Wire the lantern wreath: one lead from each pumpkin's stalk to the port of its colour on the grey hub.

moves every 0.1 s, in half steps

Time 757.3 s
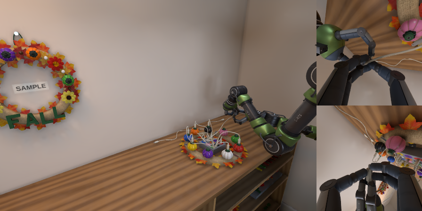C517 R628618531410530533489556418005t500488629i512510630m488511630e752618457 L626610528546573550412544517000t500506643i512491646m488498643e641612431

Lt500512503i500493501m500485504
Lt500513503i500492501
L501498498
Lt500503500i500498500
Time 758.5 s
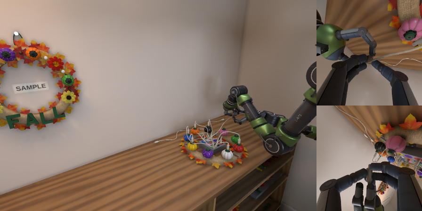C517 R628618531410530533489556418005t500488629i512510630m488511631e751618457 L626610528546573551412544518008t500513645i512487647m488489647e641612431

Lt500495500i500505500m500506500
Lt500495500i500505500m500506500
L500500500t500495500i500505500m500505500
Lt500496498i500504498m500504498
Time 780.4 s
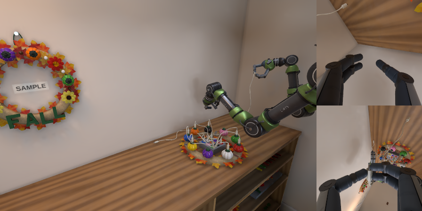C517 R675550566422562506541558429005t500488627i512510629m488511629e735600513 L600603557550558564420560508030t500524646i512477647m488477647e624598452

R423596492484502522500
R421598491483502519500
R420600490483504519500
R419602492484506517500
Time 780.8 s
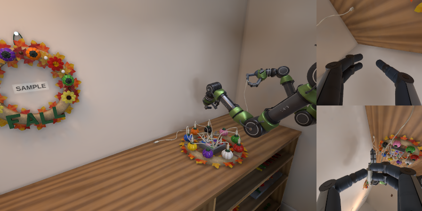C517 R664563565417555502535555424005t500488627i512510629m488511629e734608498 L600603557550558564420560508030t500524646i512477647m488477647e624598452

R417602491485506515500
R418602490486506514500
R418602490485506509500
R418602490486508507500
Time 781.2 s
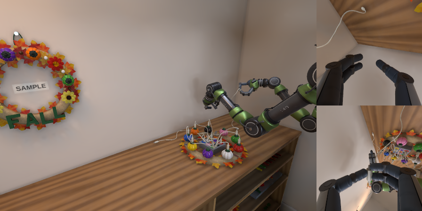C517 R649581563412548500528550418005t500488627i512510629m488511629e734613487 L600603557550558564420560508030t500524646i512477647m488477647e624598452

R419600492489508506500
R420600490490508504500 L502496501498500499500
R420600490492508503500 L508486508493498495500
R420600490493506501500 L515474517485494489500
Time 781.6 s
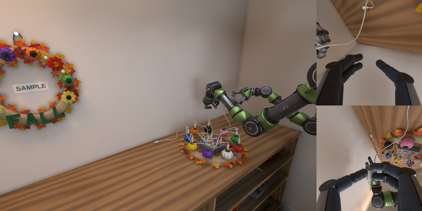C517 R636597562411546501523546414005t500488627i512510629m488511629e733614481 L600602557550559564421561507030t500524646i512477647m488477647e624597452

R420596490494506500500 L528470527478490484500
R423594492494506498500 L539476531475488483500
R428586492 L555500525478490486500
R436578493499504497500 L562524517484492491500
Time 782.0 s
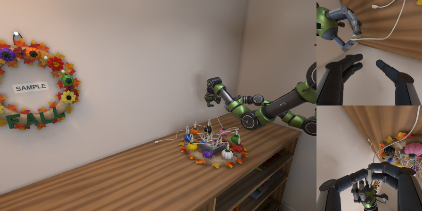C517 R624612561412547502521543412005t500489627i512510629m488511629e731614479 L606600562552562559426567494030t500524646i512477647m488477647e624592459

R456554492 L551528508
R476530494 L530520502
hold
hold
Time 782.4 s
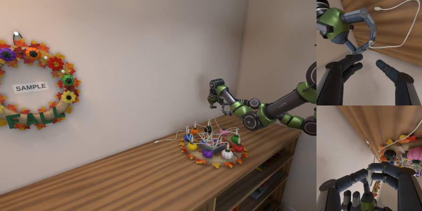C517 R620617561412548503521543412005t500489627i512510629m488511629e729614480 L611603563552563558427568491030t500524646i512477647m488477647e627593460

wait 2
R501498498
hold
L511506489497502503500t500497499i500502499m500502499
L530522476490504509500t500489497i500508498m500508498
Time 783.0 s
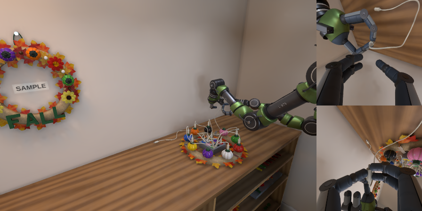C517 R620617561412548503521543412005t500489627i512510629m488511629e729614480 L611604562552563558427568491029t500524645i512477646m488478646e627593460

L541532469486504514500t500497500i500502500m500502500
L536530476488504512500t500489496i500508498m500509498
L523520486t500503501i500499501m500499501
Lt500494498i500504499m500505499
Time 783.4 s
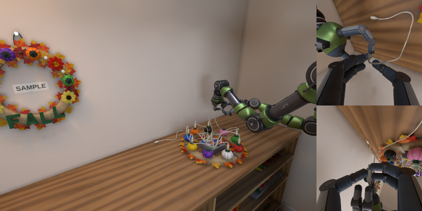C517 R620617561412548503521543412005t500489627i512510629m488511629e729614480 L616608559549570553423562489016t500516643i512483645m488484646e631596458

Lt500505503i500497502m500497502
Lt500504502i500498501m500497501
hold
hold
hold
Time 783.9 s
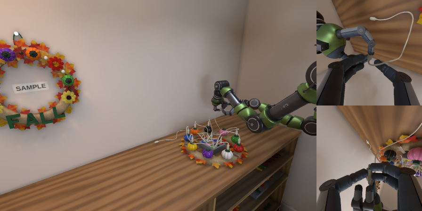C517 R620617561412548503521543412005t500489627i512510629m488511629e729614480 L617609559549570553423562489022t500520645i512481646m488481647e631596458

L502498496499500502500t500495500i500505500m500505500
L502500496
Lt500495500m500505500
Lt500495500i500505500m500505500
Lt500495500i500505500m500505500
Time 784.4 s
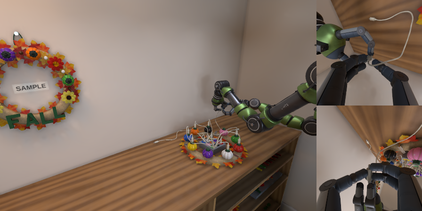C517 R620617561412548503521543412005t500489627i512510629m488511629e729614480 L617609558548570552422562489012t500515646i512486646m488486647e631596458

Lt500495500i500505500m500505500
Lt500495500i500505500m500505500
Lt500495500i500505500m500505500
Lt500495500i500500499m500505500
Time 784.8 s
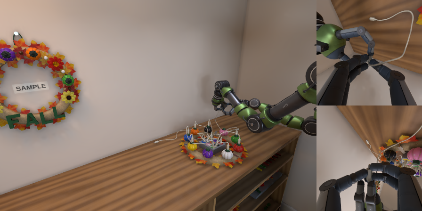C517 R620617561412548503521543412005t500489627i512510629m488511629e729614480 L617609558548570552422562489000t500509646i512491647m488492647e631596458

Lt500499500m500506500
Li500500499m500506499
Lt500494497i500505498m500504498
L503498499t500483491i500513495m500510494
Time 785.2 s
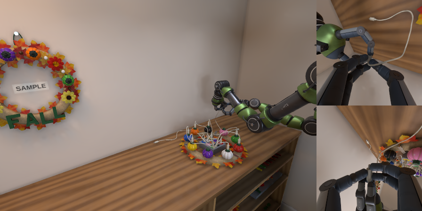C517 R620617561412548503521543412005t500489627i512510629m488511629e729614480 L617609558548570552422562489000t500508646i512489647m488497647e631596458

Lt500475485i500520491m500516490
Lt500474484i500522490m500517490
Lt500480488i500517492m500512493
Rt500505498i500495498m500494497 Lt500486493i500513495m500506497
